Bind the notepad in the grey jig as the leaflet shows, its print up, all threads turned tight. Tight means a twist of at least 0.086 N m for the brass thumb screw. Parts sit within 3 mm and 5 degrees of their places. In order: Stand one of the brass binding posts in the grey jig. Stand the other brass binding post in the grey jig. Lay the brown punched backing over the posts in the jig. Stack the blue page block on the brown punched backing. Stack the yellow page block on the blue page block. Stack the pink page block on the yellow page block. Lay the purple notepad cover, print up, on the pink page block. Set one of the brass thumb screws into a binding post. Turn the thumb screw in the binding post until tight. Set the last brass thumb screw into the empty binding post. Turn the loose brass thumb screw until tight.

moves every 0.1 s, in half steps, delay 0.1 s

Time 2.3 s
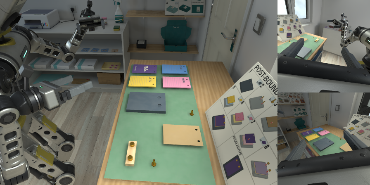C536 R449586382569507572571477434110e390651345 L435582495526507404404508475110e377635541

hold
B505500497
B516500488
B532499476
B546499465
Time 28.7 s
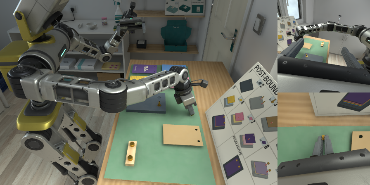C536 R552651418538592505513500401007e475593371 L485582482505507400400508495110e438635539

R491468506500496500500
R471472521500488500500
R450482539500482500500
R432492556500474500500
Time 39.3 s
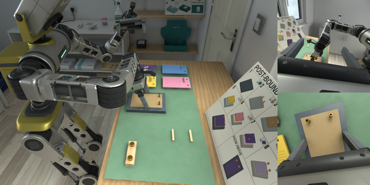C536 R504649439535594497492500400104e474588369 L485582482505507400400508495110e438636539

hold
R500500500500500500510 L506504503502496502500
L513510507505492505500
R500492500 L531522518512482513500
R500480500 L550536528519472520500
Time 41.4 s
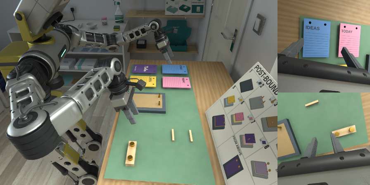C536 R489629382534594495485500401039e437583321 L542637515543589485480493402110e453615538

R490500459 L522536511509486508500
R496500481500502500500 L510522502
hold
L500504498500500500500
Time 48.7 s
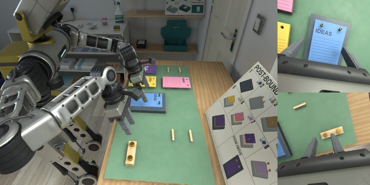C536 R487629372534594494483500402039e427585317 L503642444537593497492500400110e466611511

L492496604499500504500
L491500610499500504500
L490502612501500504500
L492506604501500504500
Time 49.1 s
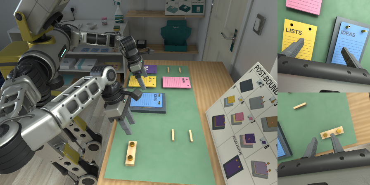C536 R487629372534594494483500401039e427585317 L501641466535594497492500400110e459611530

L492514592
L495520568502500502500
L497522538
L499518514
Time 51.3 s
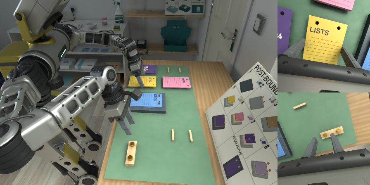C536 R487629372534594494483500402039e427585317 L499652484533594498492500400104e446614547

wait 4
L500492500
L500478498
L500456492
L502444480
L506452450
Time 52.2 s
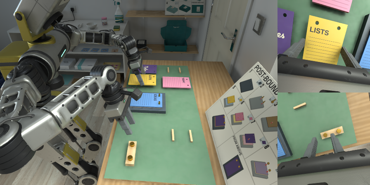C536 R487629372534594494483500402039e427585317 L499647484533594497492500400104e447613546

L507468422
L507486402
L509496392
L510500388
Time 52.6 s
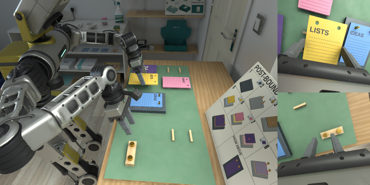C536 R487629372534594494483500402039e427585317 L500640469533594498492500400104e457610534

L509502390e540476410
L509506402e530474420
L508512418
L504516448
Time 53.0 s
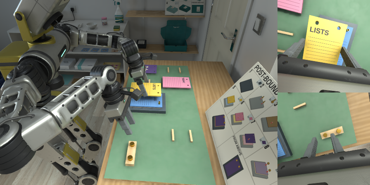C536 R487629372534594494483500402039e427585317 L503640446533594498492501400104e466607514

L503514476
L501508494
L500502498
hold
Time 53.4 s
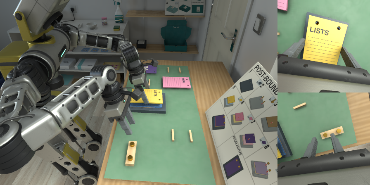C536 R487629372534594494483500402039e427585317 L503643439533594498492500400104e467607508

hold
hold
L500502502500502502500
L500504502
L502508500
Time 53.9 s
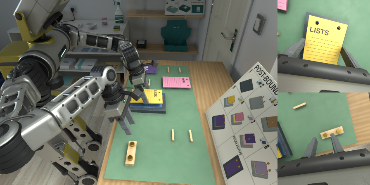C536 R487629372534594494483500402039e427585317 L503643438533595497492500400104e467608508

L500514500
L500518500
L500516500
L500512500
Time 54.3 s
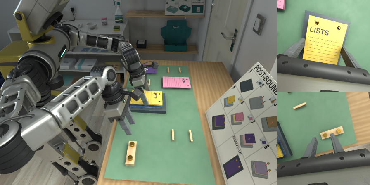C536 R487629372534594494483500402039e427585317 L503646438532595497491500400104e467609508

hold
hold
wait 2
L500502500500500500510
hold
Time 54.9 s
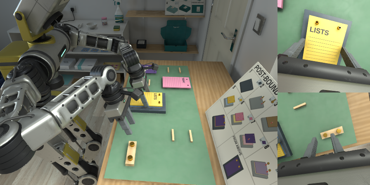C536 R487629372534594494483500402039e427585317 L503648438532595497491500400104e467610508

hold
hold
L500498500
L500494500
L500488502
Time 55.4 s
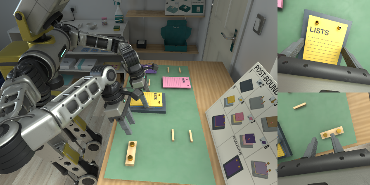C536 R487629372534594494483500402039e427585317 L503648439532595497491500400110e467610508

L505478505
L515470515
L536474536500500498500
L556482556
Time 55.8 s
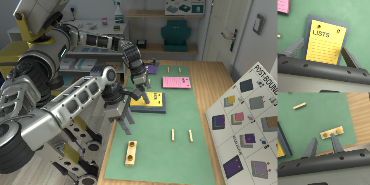C536 R487629372534594494483500402039e427585317 L506643441533594497491500400110e467607509

L570492571498500498500
L577498576498500498500
L578500579
L578500579501500496500
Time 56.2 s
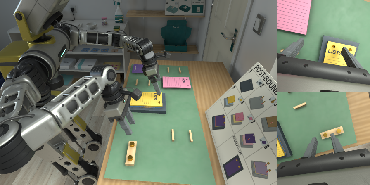C536 R487629372534594494483500401039e427585317 L521641456534594497491500400110e466605517

L578500579
L578500579
L574508572499498496500
L563516561
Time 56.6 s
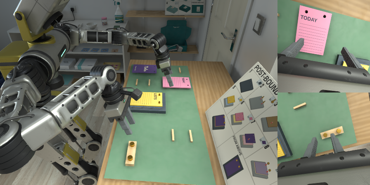C536 R487629372534594494483500402039e427585317 L537641473535594497491500400110e465603522

L543522543
L522520521
L507514507
hold
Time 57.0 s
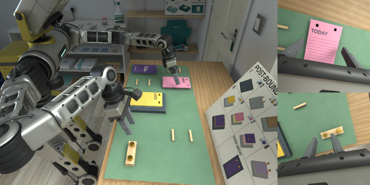C536 R487629372534594494483500402039e427585317 L545645481537593497492500400110e465603522

L500502500
hold
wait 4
L498500500
hold
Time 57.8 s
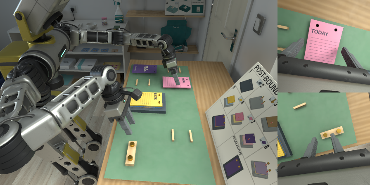C536 R487629372534594494483500402039e427585317 L545646481537593497492500400110e465603522

hold
hold
L500504500
L500510500
L500522502
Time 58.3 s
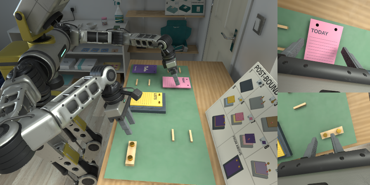C536 R487629372534594494483500402039e427585317 L545646481537593497492500400110e465603522

L500528502
L500522500
L500514500
hold
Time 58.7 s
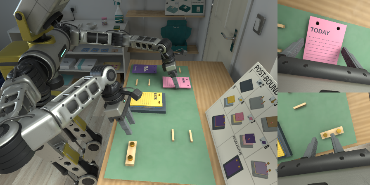C536 R487629372534594494483500402039e427585317 L545651481537593497492500400110e464605522

hold
L500500500500500500460
L500500500500500500460
L500500500500500500460
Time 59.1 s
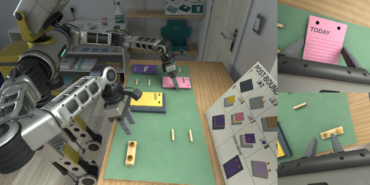C536 R487629372534594494483500402039e427585317 L545652481537593497492500400104e464606522

L500500500500500500490
L500500500500500500490
L500498500500500500490
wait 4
L500492500
L498480498
L493458493
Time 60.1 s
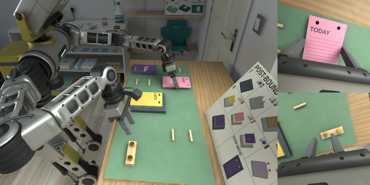C536 R487629372534594494483500402039e427585317 L545651481537593497492500400104e464606522

L485444485
L466450467
L443470446
L430486429
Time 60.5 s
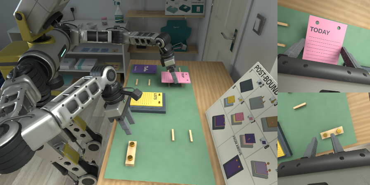C536 R487629372534594494483500402039e427585317 L541641477537593497492500400104e465602523

L424496422
L420500419
L420502421
L420502421
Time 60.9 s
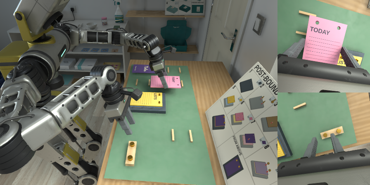C536 R487629372534594494483500402039e427585317 L526640461537593497492500400104e465603521

L422502421
L427506427
L437512437
L457516457
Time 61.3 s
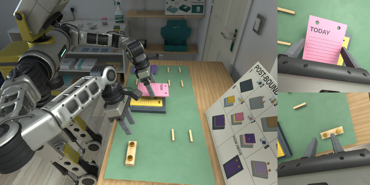C536 R487629372534594494483500402039e427585317 L509640445537593497492500400104e467605513

L478514477
L491510492
hold
hold
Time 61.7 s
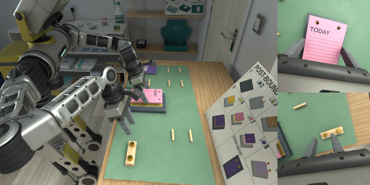C536 R487629372534594494483500402039e427585317 L503643439537593497492500400104e467607509

hold
L502500500
L502502500
L502506500
L502510500
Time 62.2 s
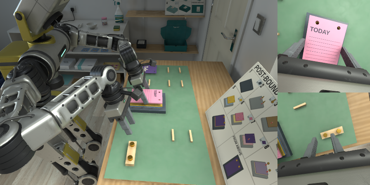C536 R487629372534594494483500402039e427585317 L503644439537593497492500400104e467607509

L500512502
L500512500
L500508500
L500504500
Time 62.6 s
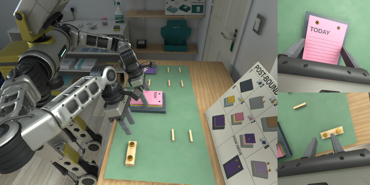C536 R487629372534594494483500402039e427585317 L503646439537593497492500400104e467608509

hold
hold
L500500500500500500510
hold
hold
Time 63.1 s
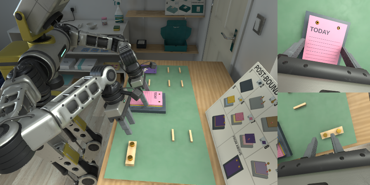C536 R487629372534594494483500402039e427585317 L503646439537593497492500400106e467609510

hold
hold
L500496500
L500492502
L498482508
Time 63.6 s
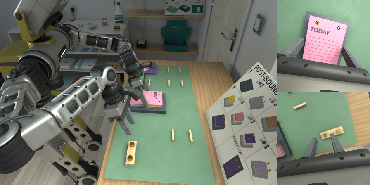C536 R487629372534594494483500402039e427585317 L503646439537593497492500400110e467609510

L500476520
L501478549
L501488580
L501494600
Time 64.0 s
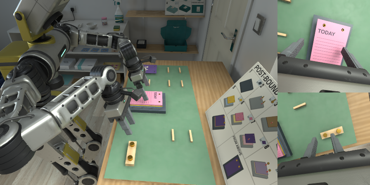C536 R487629372534594494483500402039e427585317 L503642446537593497492500400110e466607514

L501498608502500502500
L501500610
L500502612
L500502612500500502500
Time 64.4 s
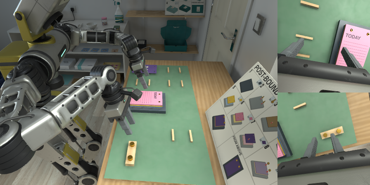C536 R487629372534594494483500401039e427585317 L503641469536593497492500400110e459607534

L500500612
L501500610502500502500
L501500610502500502500
L502500613502500502500
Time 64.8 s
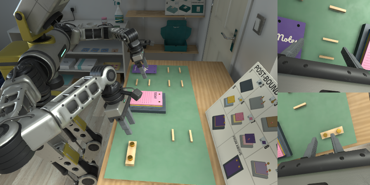C536 R487629372534594494483500401039e427585317 L503641493535594497492500400110e445605551

L501502610
L501510600500500502500
L500518586
L501522557
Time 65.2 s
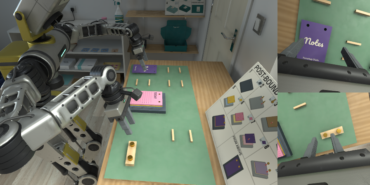C536 R487629372534594494483500402039e427585317 L503643516534594497491500400110e431603562

L500520529
L500514510
hold
L500502500
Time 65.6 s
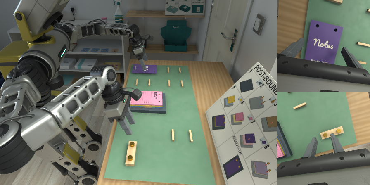C536 R487629372534594494483500402039e427585317 L503646522534594497491500400110e426603565

hold
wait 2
L500504500
L500510500
L498520500
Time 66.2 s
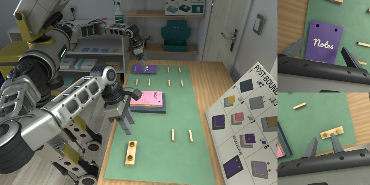C536 R487629372534594494483500402039e427585317 L503647522534594497491500400110e426603565

L498528498500498502500
L500524500
L500514500500500500500
L500506500
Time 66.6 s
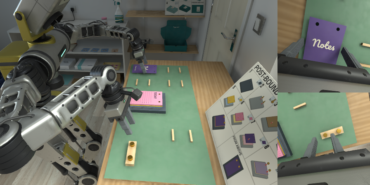C536 R487629372534594494483500402039e427585317 L503652521533594497492500400110e426604564

hold
hold
L500500500500500500460
L500500500500500500460
L500500500500500500460
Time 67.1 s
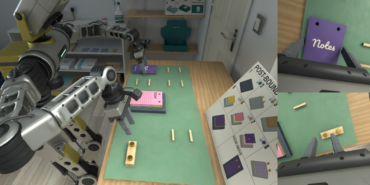C536 R487629372534594494483500402039e427585317 L503652521533594497492500400105e426604564

L500500500500500500490
L500500500500500500490
L500500500500500500490
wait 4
L500492500
L500480498
L500460492
